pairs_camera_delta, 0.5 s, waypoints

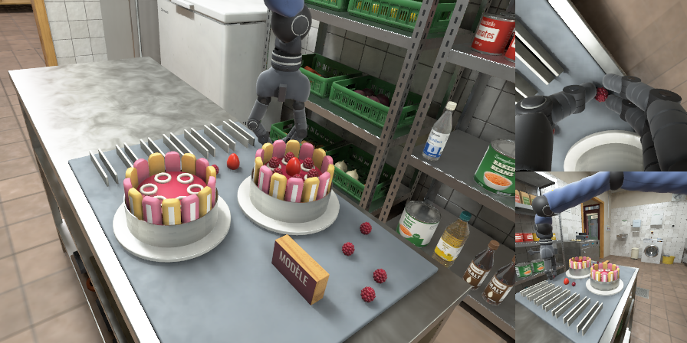R 42 -63 825, -8 84 54, 99 12 -4, 9, tips 0 -18 176, 15 11 177, -15 16 178. Base. Camera 434, 9 -83 -55

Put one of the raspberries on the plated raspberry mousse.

position x=-29 y=-45 z=-93 rotation rx=-0.9 ry=+0.1 rz=+1.1 grip=-9 thumb thumb_x=+0 thumb_y=+3 thumb_z=-1 index index_x=+0 index_y=+0 index_z=+0 middle middle_x=+0 middle_y=-5 middle_z=-2 | base forward=+0 left=+0 turn_left=+0.0
